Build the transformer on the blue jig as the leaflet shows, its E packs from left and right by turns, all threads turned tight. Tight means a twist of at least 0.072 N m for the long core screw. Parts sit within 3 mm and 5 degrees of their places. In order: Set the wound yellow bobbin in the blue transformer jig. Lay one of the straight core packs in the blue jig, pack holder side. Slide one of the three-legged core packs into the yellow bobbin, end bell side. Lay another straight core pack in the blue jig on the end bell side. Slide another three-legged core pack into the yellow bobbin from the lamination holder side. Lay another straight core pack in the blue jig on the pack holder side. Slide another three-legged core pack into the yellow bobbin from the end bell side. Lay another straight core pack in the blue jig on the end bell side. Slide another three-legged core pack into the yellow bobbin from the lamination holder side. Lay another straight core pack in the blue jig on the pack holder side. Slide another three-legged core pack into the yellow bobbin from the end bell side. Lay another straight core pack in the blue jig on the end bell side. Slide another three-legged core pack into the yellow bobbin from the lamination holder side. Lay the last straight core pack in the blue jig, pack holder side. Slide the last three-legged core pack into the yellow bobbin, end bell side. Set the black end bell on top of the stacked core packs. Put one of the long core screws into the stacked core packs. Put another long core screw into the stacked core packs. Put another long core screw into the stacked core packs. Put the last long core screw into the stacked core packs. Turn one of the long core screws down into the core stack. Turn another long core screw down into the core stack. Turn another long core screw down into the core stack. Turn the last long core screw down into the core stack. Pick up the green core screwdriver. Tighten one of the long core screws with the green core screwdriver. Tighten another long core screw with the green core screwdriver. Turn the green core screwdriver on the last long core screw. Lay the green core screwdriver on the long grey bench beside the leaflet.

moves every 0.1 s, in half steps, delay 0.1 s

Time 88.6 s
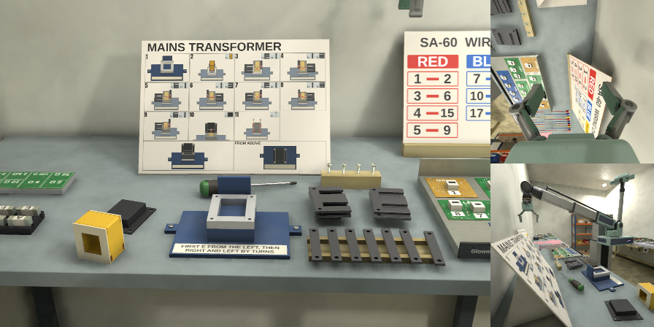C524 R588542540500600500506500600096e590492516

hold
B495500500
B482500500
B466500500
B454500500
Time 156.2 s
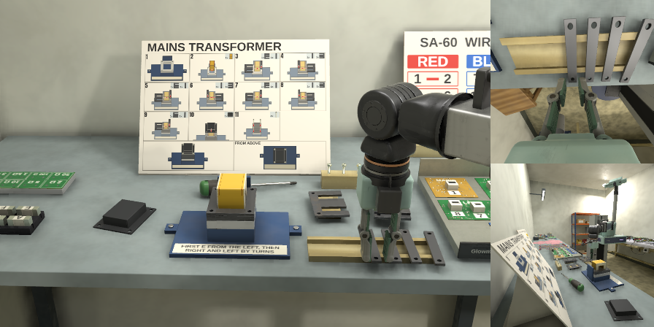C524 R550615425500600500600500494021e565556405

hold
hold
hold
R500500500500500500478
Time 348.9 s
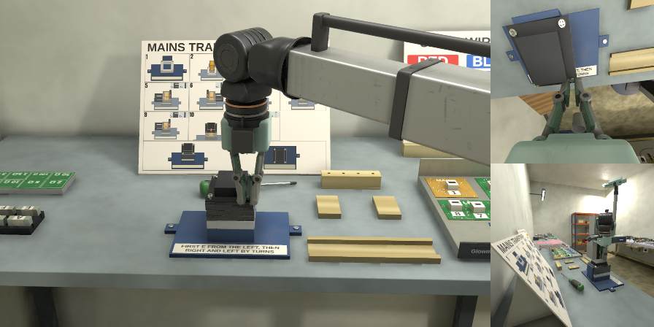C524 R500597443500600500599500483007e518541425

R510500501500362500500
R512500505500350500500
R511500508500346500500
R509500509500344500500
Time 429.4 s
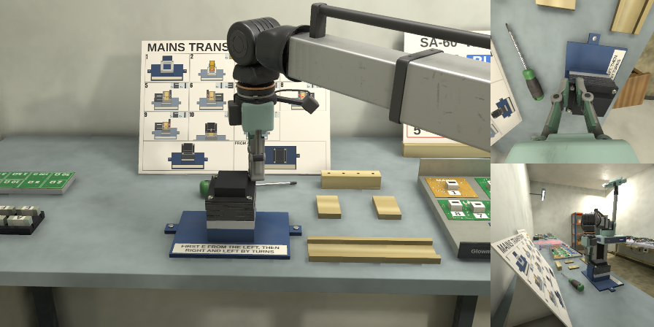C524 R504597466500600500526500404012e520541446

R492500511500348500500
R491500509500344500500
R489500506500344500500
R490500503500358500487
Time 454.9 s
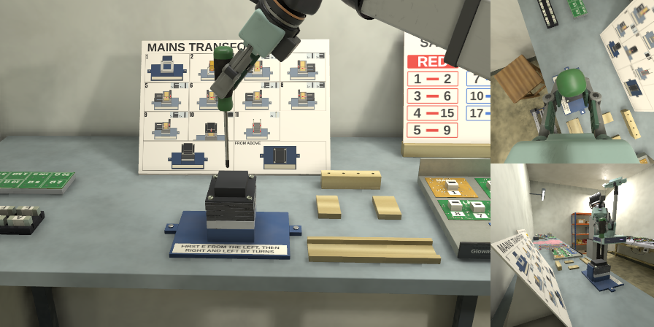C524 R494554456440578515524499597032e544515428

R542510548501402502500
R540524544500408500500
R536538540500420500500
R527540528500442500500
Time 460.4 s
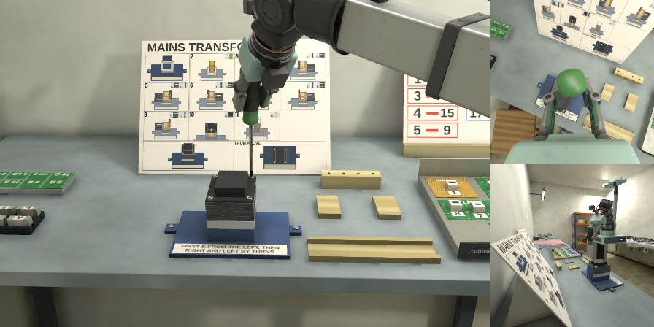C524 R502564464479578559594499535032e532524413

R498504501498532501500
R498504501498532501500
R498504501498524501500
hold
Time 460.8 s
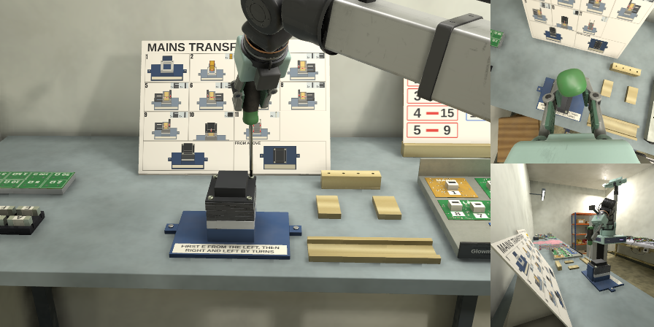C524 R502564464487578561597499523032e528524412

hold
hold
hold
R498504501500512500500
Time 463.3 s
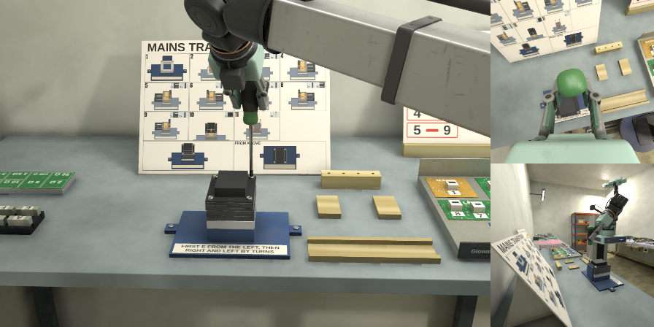C524 R501564464518578560596498473032e511524414

R498504501499526503500
hold
hold
hold
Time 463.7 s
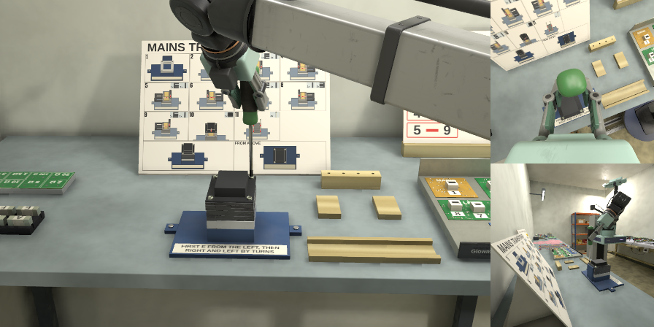C524 R501564464525578557592499461032e506523416

hold
R501504502501514502500
R499504503501524502500
R499504503501532502500
R499504503500534500500
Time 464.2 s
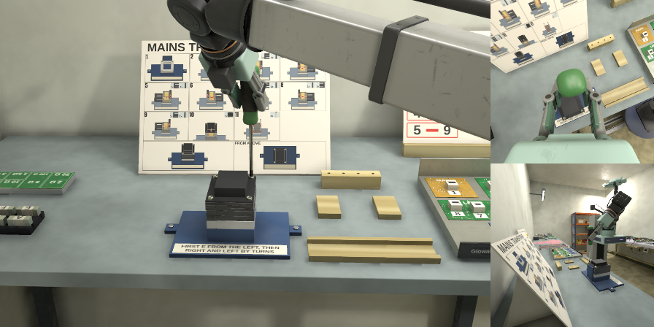C524 R501564464528578556590499457032e505523417

R499504503501526502500
hold
hold
hold
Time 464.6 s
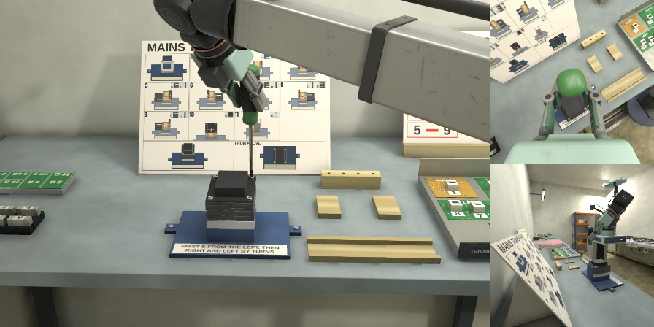C524 R501564464535578552583499445032e500523419

hold
R499504503500514500500
R499504503500526500500
R499504503500534500500
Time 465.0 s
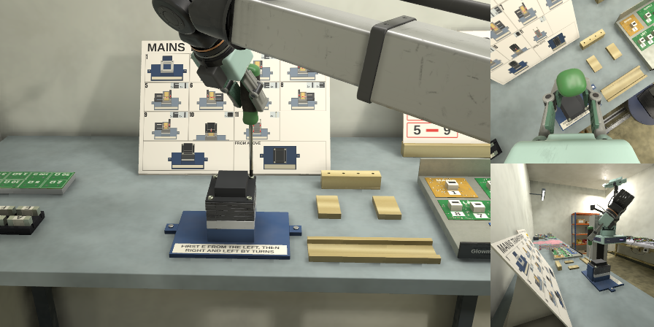C524 R501564464537578551582499442032e500523420

R498504501501534502500
R500504500501526502500
hold
hold
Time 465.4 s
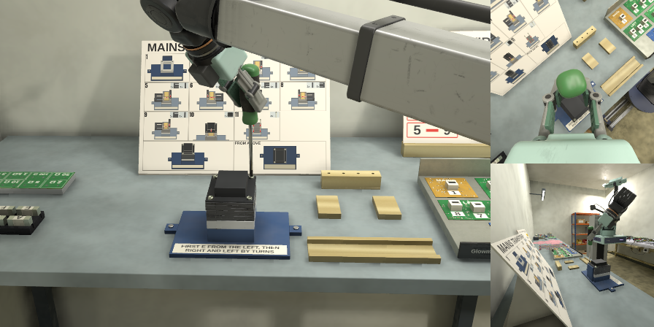C524 R501564464544578545572499431032e495523423

R501504502
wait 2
R501500502
R501496502
R501490502
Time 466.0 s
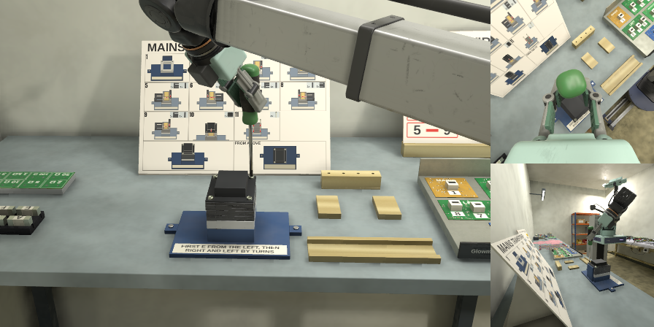C524 R501564464544578544571499430032e495523424

R500484500
R501478497500496500500
R502474495502484499500
R500466488502460499500
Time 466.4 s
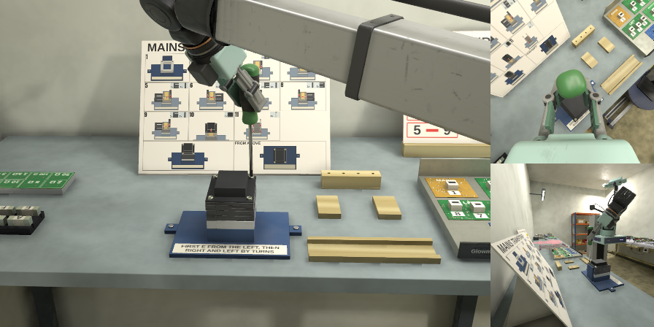C524 R501564465544578544571499430032e495522424

R499474485500436500500
R499468482500414500500
R501458477500398500500
R500458475500390500500
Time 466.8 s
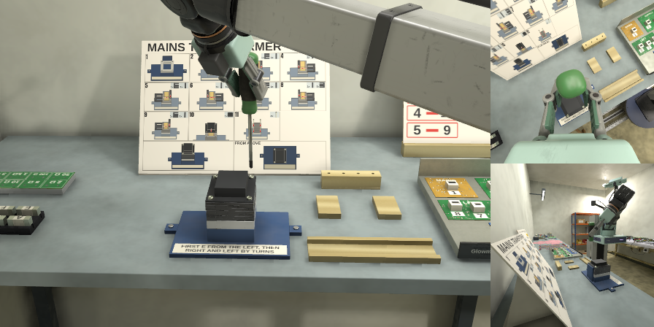C524 R501557462525578557592499461032e508517413

R499462473500388500500
R499470473501386502500
R498480471501386502500
R500488470503386501500
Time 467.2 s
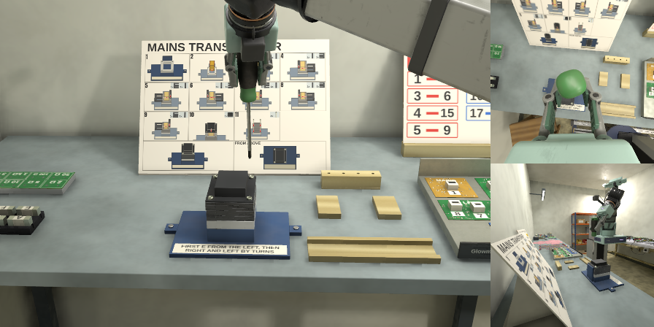C524 R501552458491579561599499516032e524513408

R500494470503386501500
R499498469502386499500
R502500470500386500500
R501508468500386500500
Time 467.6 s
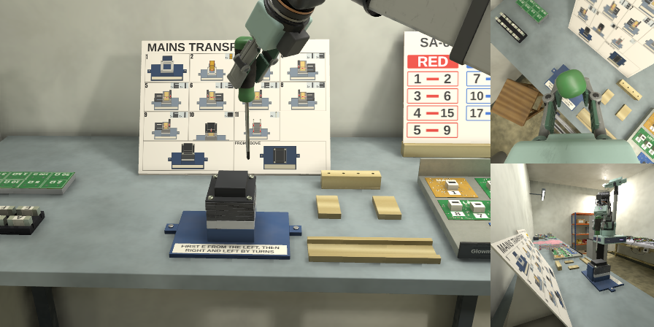C524 R501551453456579543569499572032e542513411

R503520469501388502500
R502540470501394502500
R503554473500406500500
R502554478500426500500
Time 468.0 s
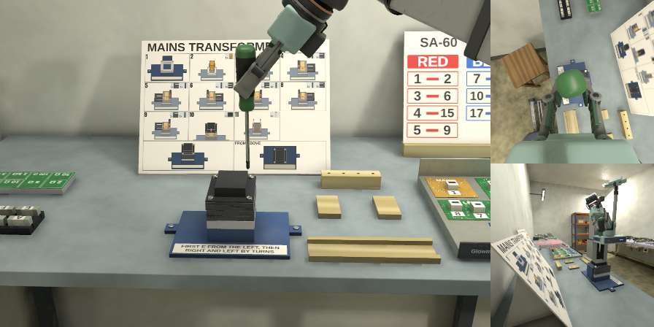C524 R501555448438578505506499600032e551517427

R503544485500450500500
R502526492500472500500
hold
hold
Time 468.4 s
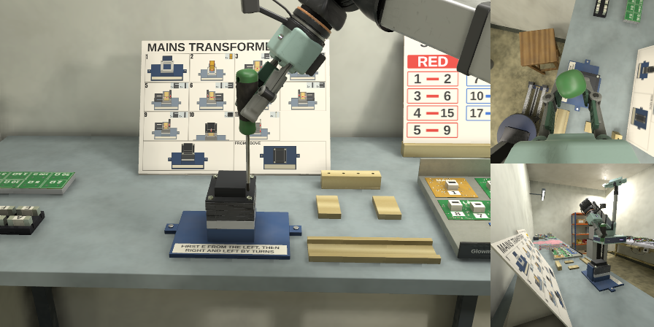C524 R501561445439578487478499598032e550522432

R500502500500498500500
hold
R500500500
hold
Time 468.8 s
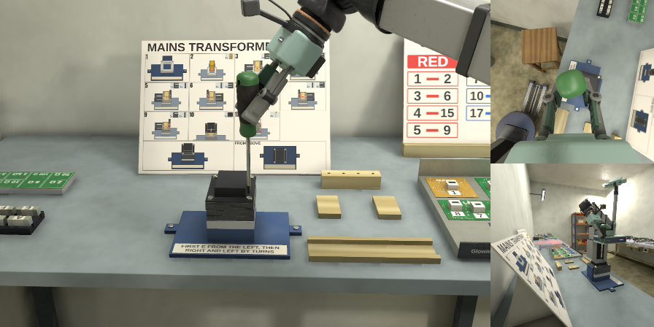C524 R501562445439578487477499597032e550522433

R500502500
R500506500499500498500
R499510498
R499512498
R500512500500502500500
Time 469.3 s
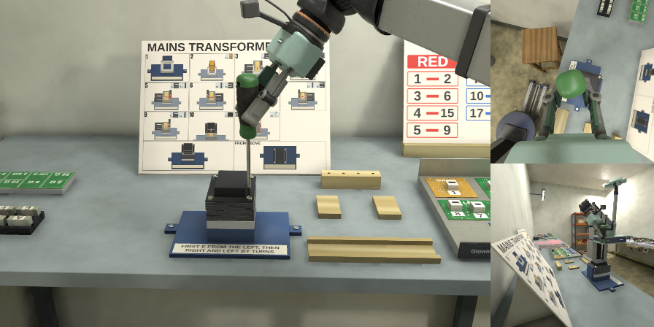C524 R501563445440579486477499597032e550522433

R502508499500506500500
R502506499500514500500
R502504499500522500500
R500504500500528500500
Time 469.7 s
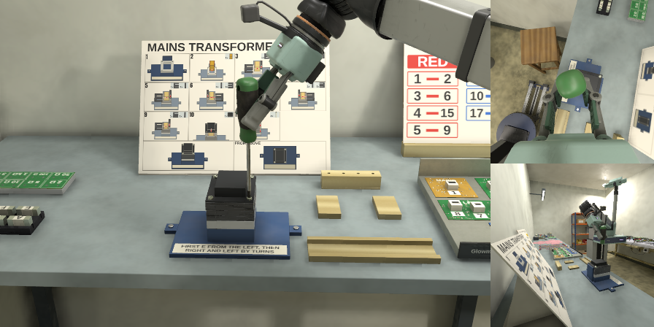C524 R502564445439578489481499598032e551524430

R500504500499532498500
R499504498499540498500
R499504498499552498500
R499504498500564500500
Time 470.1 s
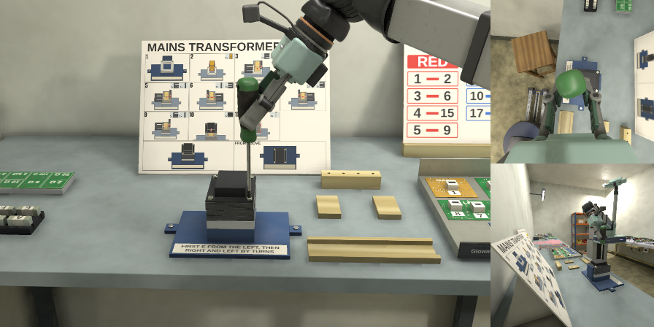C524 R502564445438578501501499600032e551524423

R499504498500572500500
R499504498500574500500
R499504498500576500500
R499504498500562500500
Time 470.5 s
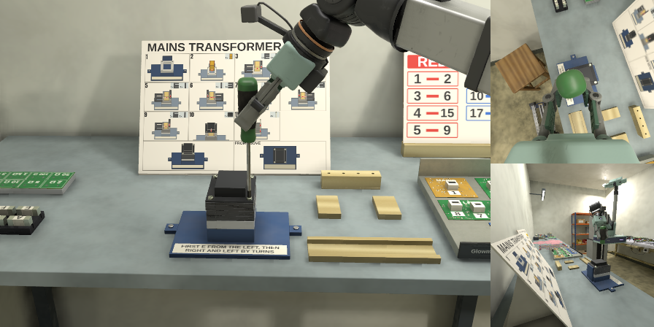C524 R502564445442578522535499594032e550524413

R500504500500540500500
R498504501
hold
hold
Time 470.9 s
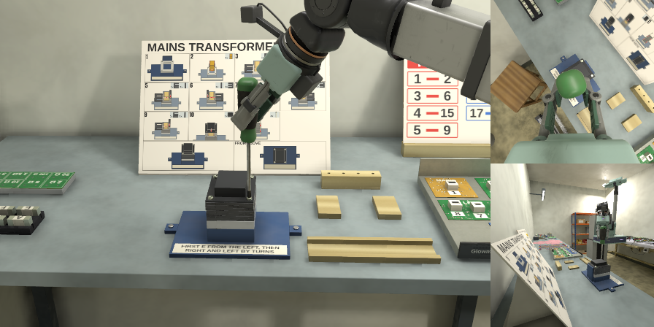C524 R502564444450578537559499581032e547524405

hold
R498504501500512500500
R498504501500522500500
R499504498500530500500
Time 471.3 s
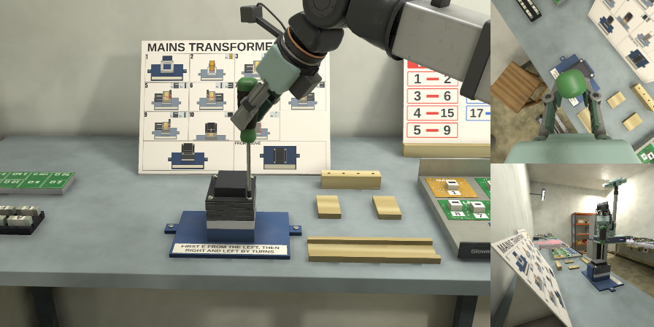C524 R501564444451578538560500580032e546524405

R499504498500530500500
R500504500500522500500
hold
hold
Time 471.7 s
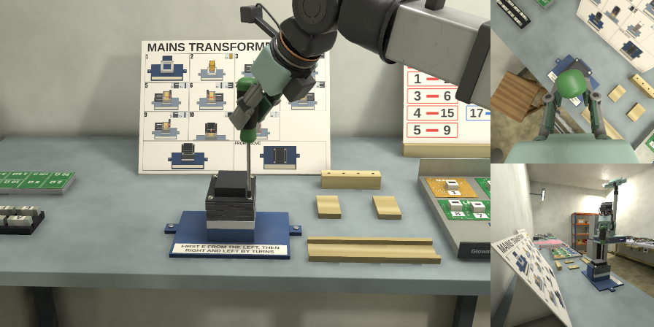C524 R501564444457578546573499569032e543524401

hold
hold
R498504501499512498500
R498504501499522498500
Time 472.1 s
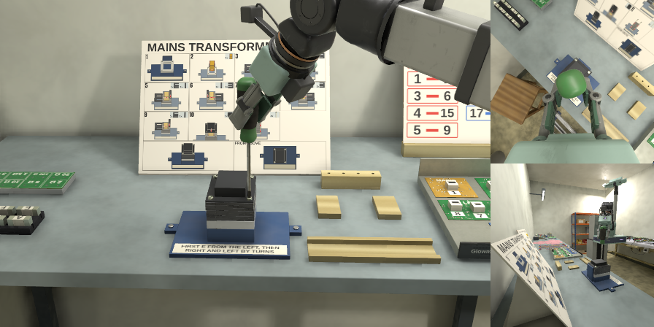C524 R501564444458578547574500567032e543524401

R497504499499530498500
R499504498500532500500
R500504500500524500500
R500504500
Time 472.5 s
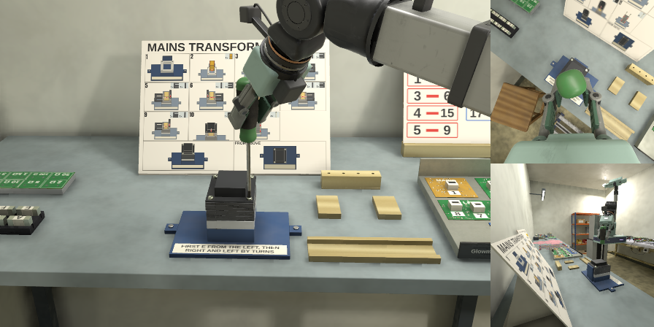C524 R501564444467578553584499554032e538524398

hold
hold
hold
R500504500500510500500
R498504501500520500500
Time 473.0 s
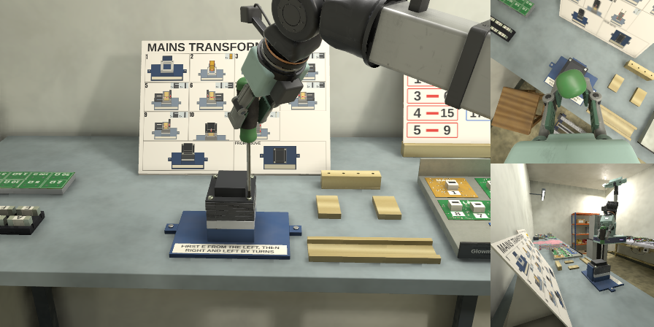C524 R501564444468578553586500552032e538524397

R498504501499530498500
R498504501499532498500
R500504500500524500500
hold
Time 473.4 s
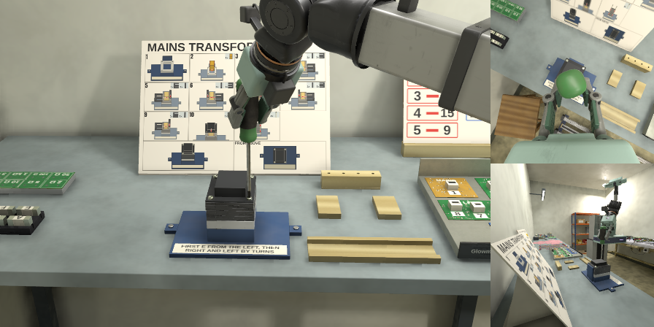C524 R501564444475578557592500540032e534524396

hold
hold
hold
R498504501499510498500
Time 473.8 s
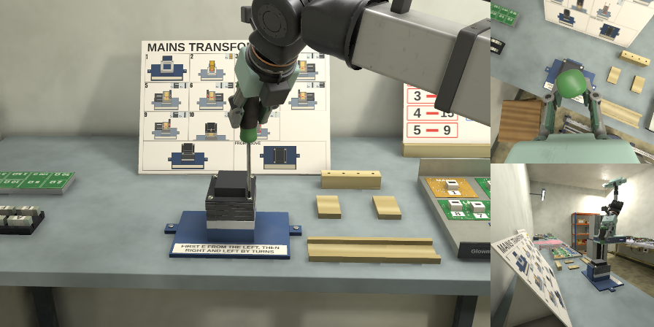C524 R501564444478578559594500535032e532524395

R498504501499522498500
R498504501499530498500
R500504500500530500500
R500504500500522500500
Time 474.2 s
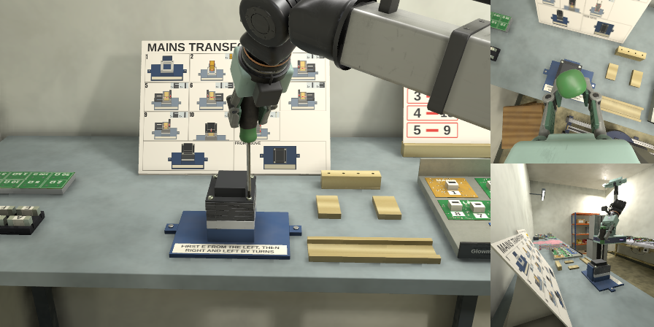C524 R501564444487578561598500522032e528524395

hold
hold
hold
hold
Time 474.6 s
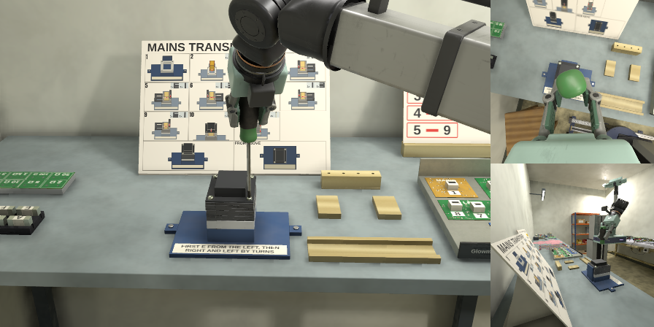C524 R501564444490578561599500517032e526524394

R500504500500512500500
R500504500500522500500
R498504501499530498500
R498504501499532498500
hold
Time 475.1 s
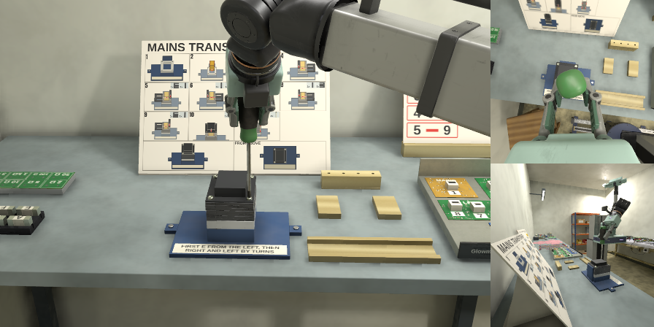C524 R501564444495578562600500508032e523524394

R500504500500512500500
hold
hold
hold
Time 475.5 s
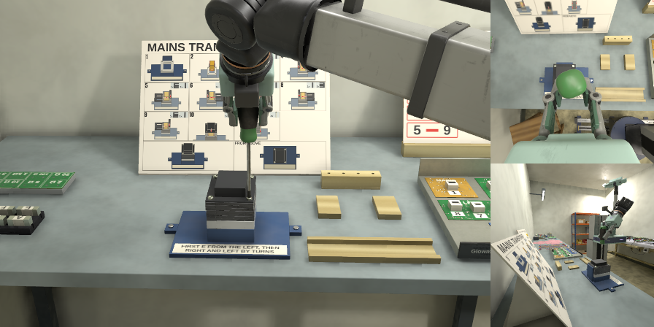C524 R501564444501578562600500498032e520524394

R500504500499512498500
R498504501499522498500
R498504501499530498500
R500504500500532500500
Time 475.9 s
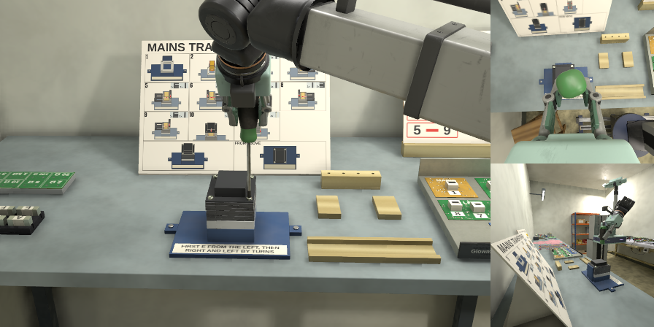C524 R501564444507578562599500489032e516524395

R500504500498524501500
hold
hold
hold
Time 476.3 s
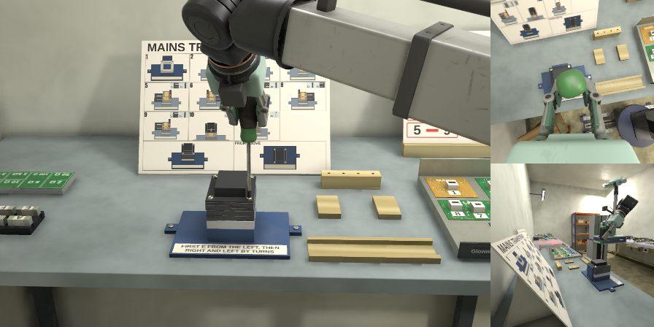C524 R501564444513578561598500479032e513524396

hold
R500504500499512498500
R500504500499522498500
R498504501499530498500
R500504500500530500500
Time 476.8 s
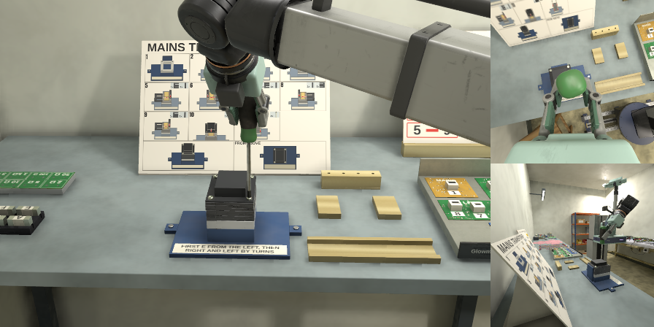C524 R501564444518578560596500472032e510524397

R500504500500522500500
hold
hold
hold
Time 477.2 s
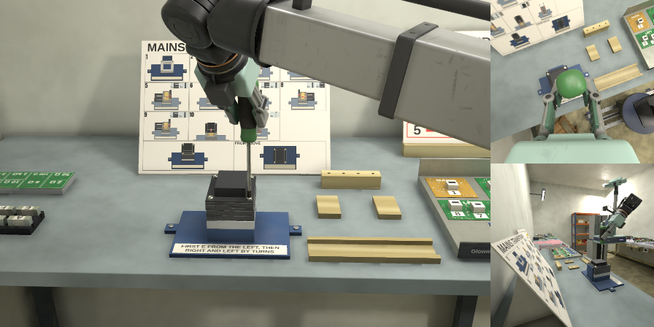C524 R501564444524578557592500461032e507524398

hold
R500504500499512498500
R498504501499522498500
R498504501499532498500
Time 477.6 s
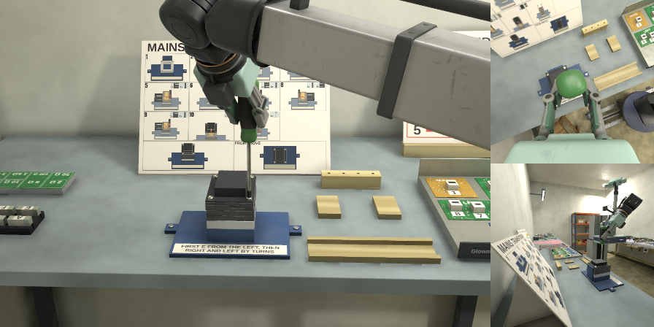C524 R500564444527578556590500456032e506524399

R500504500500532500500
R500504500500524500500
hold
hold
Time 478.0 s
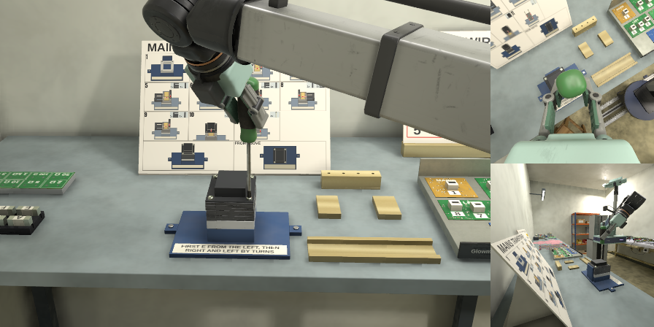C524 R500564444534578552583500445032e502523401

hold
hold
R500504500498512501500
R500504500498522501500
R500504500498530501500
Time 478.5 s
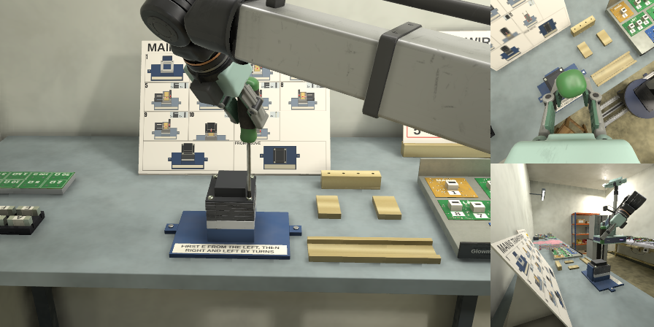C524 R500564444536578551581500441032e500523402

R498504501499532498500
R500504500499524498500
hold
hold
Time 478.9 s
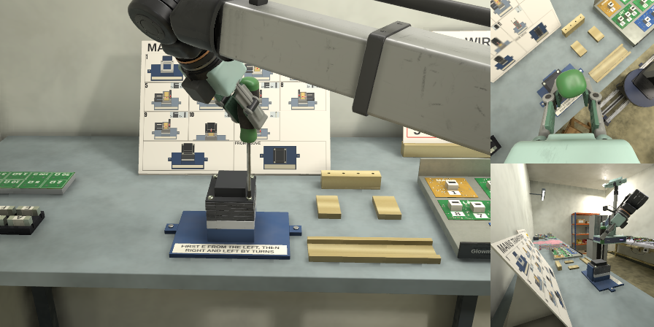C524 R500564444544578544571500430032e496523405

hold
hold
R500504500500512500500
R501504502500524500500
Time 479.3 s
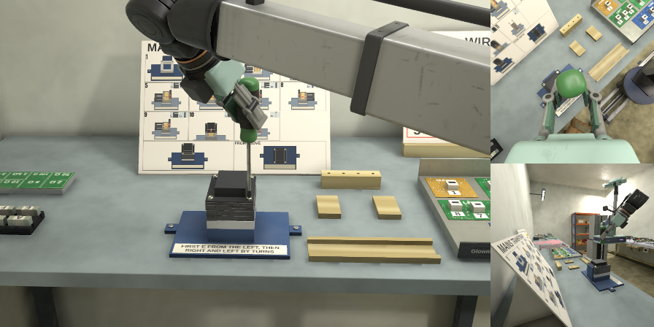C524 R500564444544578544570500428032e495523406

R501504502498532501500
R499504503498532501500
R500504500500524500500
hold
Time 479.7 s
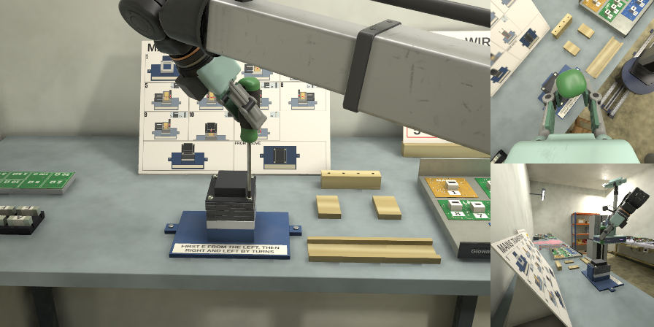C524 R500564445551579536558500418032e492523410

hold
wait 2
R500500500
R498496501
R498490501
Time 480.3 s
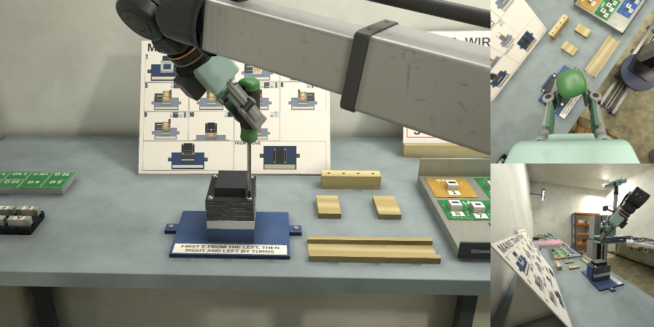C524 R500564444551578535556500417032e491523411

R500482500
R500480500500494500500
R500480500500484500500
R498488501500468500500
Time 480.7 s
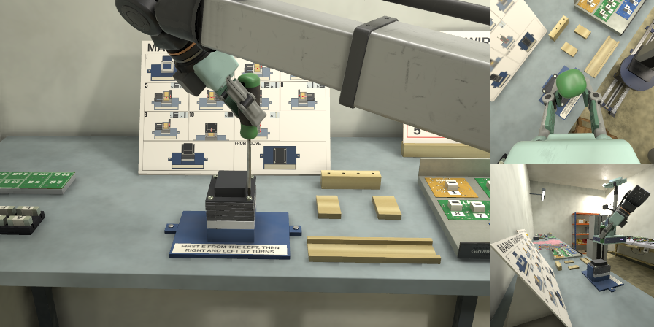C524 R500562445551579535557500418032e492521410

R499486503500450500500
R500482504500430500500
R501482506500412500500
R501484506500400500500
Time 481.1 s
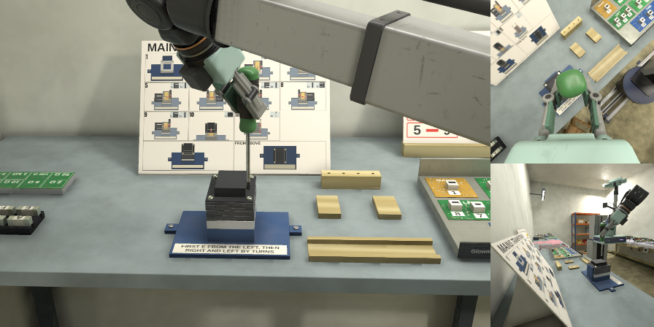C524 R500559445538579548579500438032e500519403

R500488504502394499500
R497494504502390499500
R496496502502390499500
R498498501500388500500
